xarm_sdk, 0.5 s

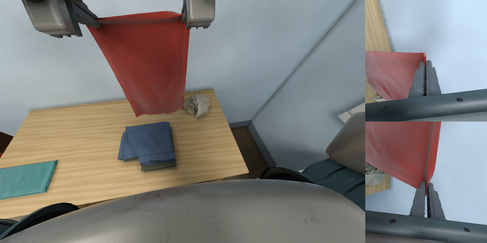R 556 -87 1397, 82 0 -57, 57 0 82, 6. L 555 166 1396, 82 0 -58, 58 0 82, 3. Base. Head -9 57. Camera 124 -10 1525, 53 -8 -84, -15 -99 0
right.set_servo_cartesian([555.8, -86.8, 1396.7, 125.0, -0.1, 89.8])
right.set_gripper_position(37)
left.set_servo_cartesian([555.4, 166.3, 1396.1, 125.3, 0.2, 89.9])
left.set_gripper_position(18)
base.move(0.0, 0.0, 0.0)
head.move(-8.7, 57.3)

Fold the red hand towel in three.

right.set_servo_cartesian([555.9, -87.1, 1396.6, 124.9, -0.1, 89.8])
right.set_gripper_position(47)
left.set_servo_cartesian([555.3, 166.5, 1396.3, 125.1, 0.1, 89.9])
left.set_gripper_position(2)
